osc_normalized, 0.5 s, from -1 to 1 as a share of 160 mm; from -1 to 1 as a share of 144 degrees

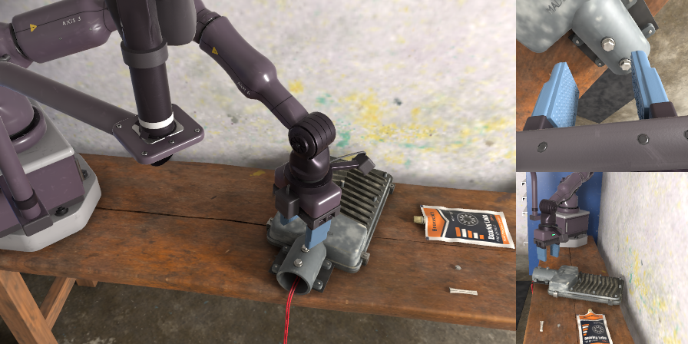R 306 -433 116, 0 0 -100, -2 -100 0, 50. Camera -66 -794 695, 46 58 -67, 79 -61 0

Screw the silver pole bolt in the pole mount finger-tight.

[0.138, 0.464, 0.062, 0.000, 0.001, 0.214, -0.06]
